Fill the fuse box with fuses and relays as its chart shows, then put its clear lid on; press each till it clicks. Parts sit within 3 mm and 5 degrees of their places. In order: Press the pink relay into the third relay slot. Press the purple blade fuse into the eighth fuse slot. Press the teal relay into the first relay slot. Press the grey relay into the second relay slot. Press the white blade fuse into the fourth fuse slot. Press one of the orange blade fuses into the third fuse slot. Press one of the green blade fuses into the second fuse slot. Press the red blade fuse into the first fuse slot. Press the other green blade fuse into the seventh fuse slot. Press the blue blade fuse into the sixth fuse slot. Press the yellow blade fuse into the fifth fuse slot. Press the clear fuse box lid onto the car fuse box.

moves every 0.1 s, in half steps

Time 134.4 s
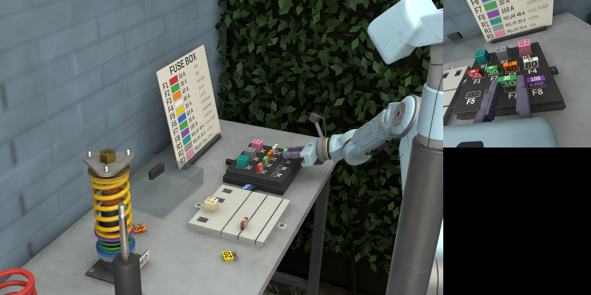C526 R549686626411526539540500592028e611626542

R500510500
R500512500
R500512500
R500514500
R500516500501500498500
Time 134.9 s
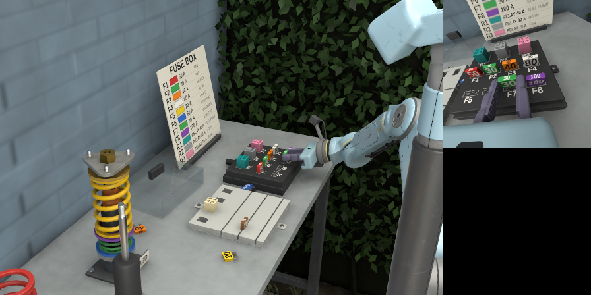C526 R549688626411525539540501592028e611627543

R500516500
hold
hold
R500518500
R500524500
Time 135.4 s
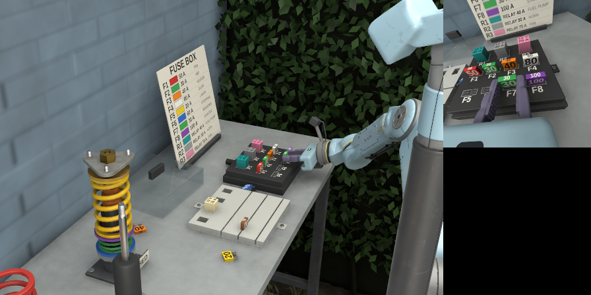C526 R549689626411524539540500592028e612628543

R500528500
R500534500
R500540500
R499544502
hold
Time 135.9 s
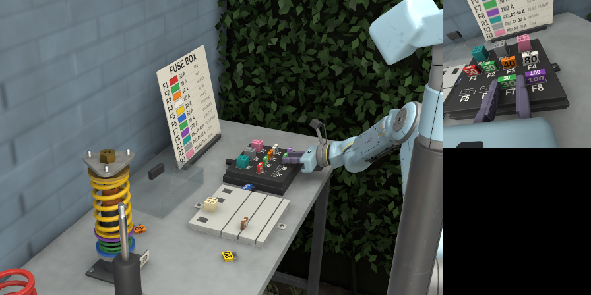C526 R549690626411522539540501592028e612630544

hold
R500536500
hold
R500534500
R500518500
R500504500497500492510
R500500500499500493507
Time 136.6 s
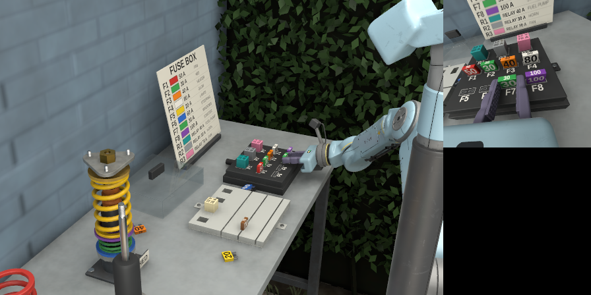C526 R549690626411524539540501592028e612629544

hold
hold
hold
hold
R499500502
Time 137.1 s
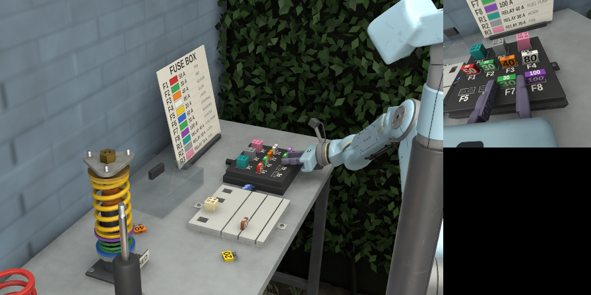C526 R549690626412526539540500592035e611628543

hold
hold
hold
R508498497
R513494495
R517482490504496500500
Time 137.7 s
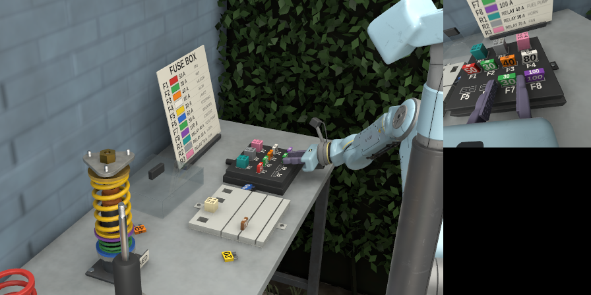C526 R551690626412526539540500592035e612628543

R516472487510492496494
R502464484529478486500
R483462482547462476500
R475470481554454473500
R476478479554452474500
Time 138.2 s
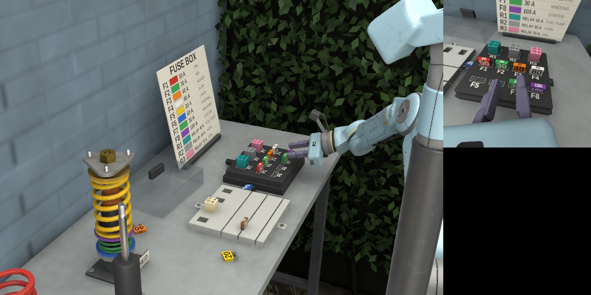C526 R550681621408530524513466593029e612624541

R477484478553450476500
R477488478552450478500
R477490478551448480500
R477492478551444482500
R479496478548442483500
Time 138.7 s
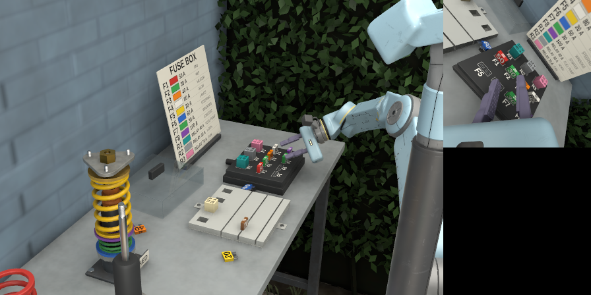C526 R543677615410543496463428558029e607626543

R479498478546440482500
R479498476547442485500
R479498478548442487500
R480500479548440489500
R480502481548438489500
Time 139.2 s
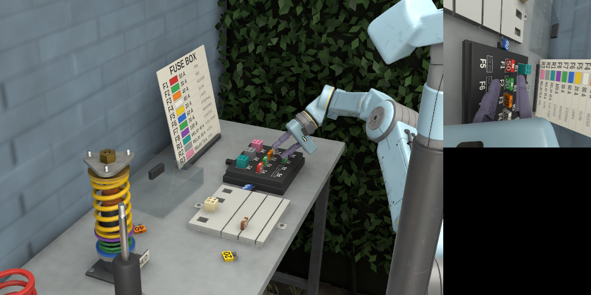C526 R538677609426562473438422493029e597630546

R482502480545438490500
R482504480543436490500
R482504482539434488500
R480504481537432489500
R480506481534430490500
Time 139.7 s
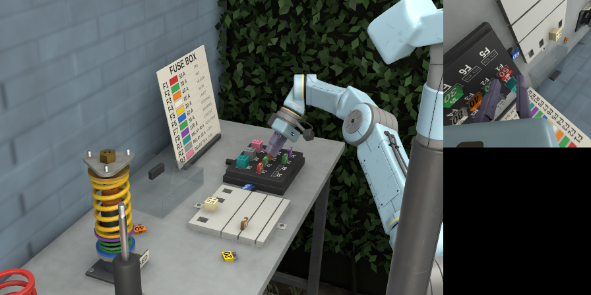C526 R533678604454581463457443430029e584632546

R483506482531430489500
R482508482527428487500
R482508480523426486500
R482510482519426484500
R482510482515426485500
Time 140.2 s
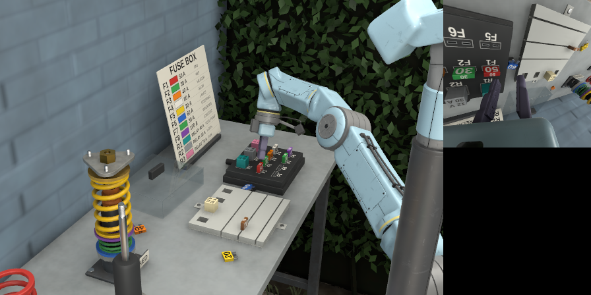C526 R528679598490593465510466407029e568633543

R480514481511426483500
R482516482508426480500
R479522483508426480500
R478528485508432481500
R483532489504448484500
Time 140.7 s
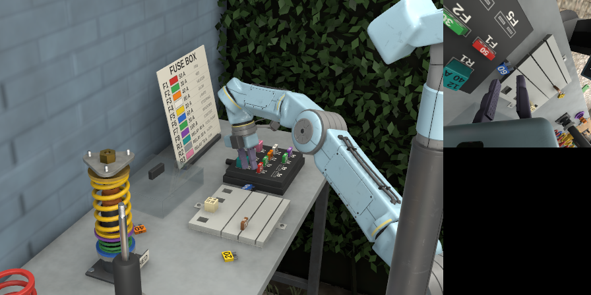C526 R523685594527594479563467430029e554631537

R489538491499468487500
R495532496499484493500
R498516499
R500506500
hold
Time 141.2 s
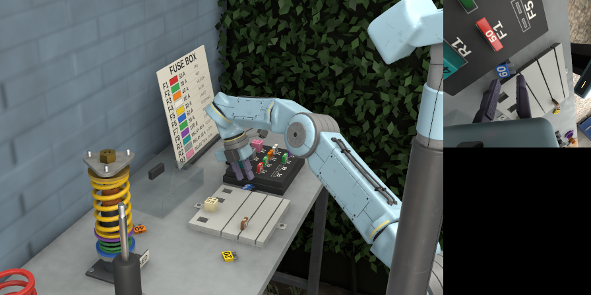C526 R521691592536592484571462440029e551632536

hold
hold
R499504502
R498512504499502502500
R498520504498502504500
R498526504500502506500
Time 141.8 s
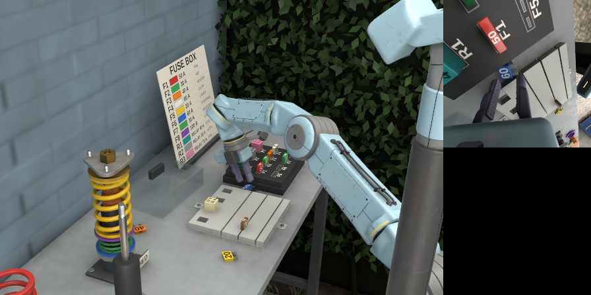C526 R521694593534593483571463440029e551634537

R499526502
R502522501
R503516499
R503510499
R499504502
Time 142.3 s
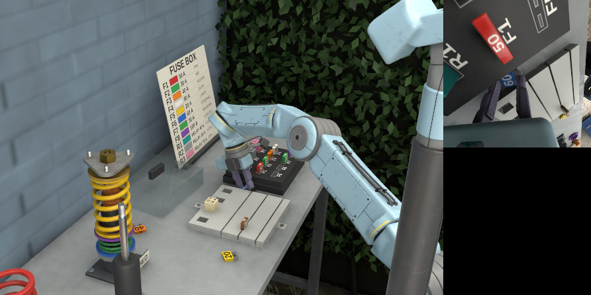C526 R521699593532593483571464439029e552636538

hold
R497502501
hold
R500500500500500500489
hold
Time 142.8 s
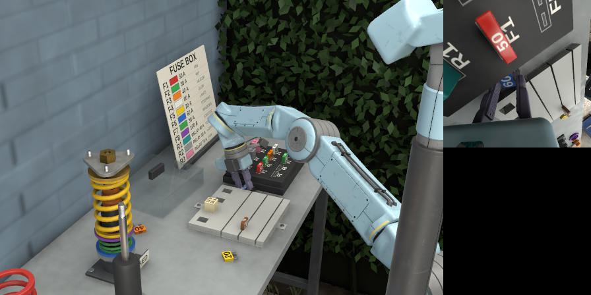C526 R521699594532593483571465439029e552636538

hold
hold
hold
R500500500500500500495
hold
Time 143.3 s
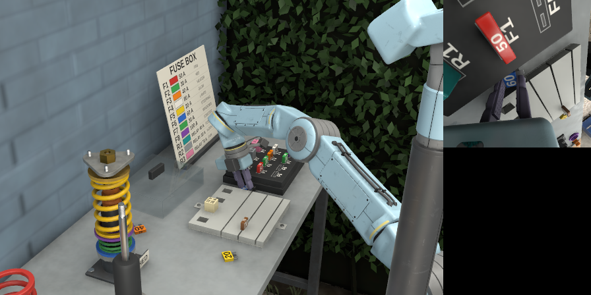C526 R521699594532593483571465439021e552636538

hold
R500496500
R500488500
R500474500
R498462499502504501500
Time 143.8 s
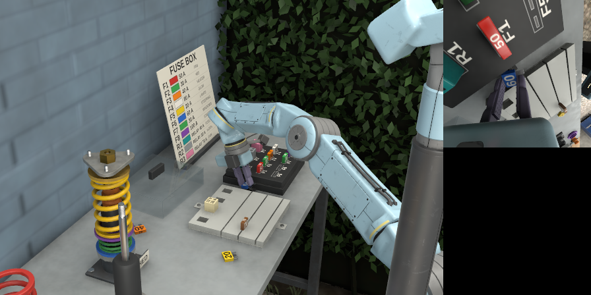C526 R521695594532593483571465439021e552635537

R495464496510524502500
R490474492518546503500e521464496
R487486488523558503500e526462495
R486494488523562503500
R484498487522566505500
